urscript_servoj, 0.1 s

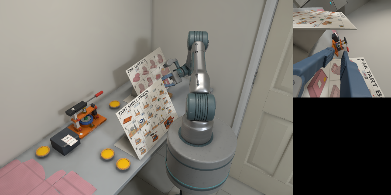R joints 77 62 87 56 102 -21, 328 -409 201, 67 74 -10, 56 -41 71, 23. Torso joints 310. Base. Camera -8 939 1119, 24 -76 -60, -96 -30 0
servoj([1.3514, 1.0835, 1.5233, 0.9798, 1.7741, -0.3640])
rq_move(189)
set_torso([0.310])
set_base([0.000, 0.000, 0.0000])

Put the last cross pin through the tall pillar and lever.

servoj([1.4193, 1.1401, 1.5689, 1.0802, 1.7215, -0.2341])
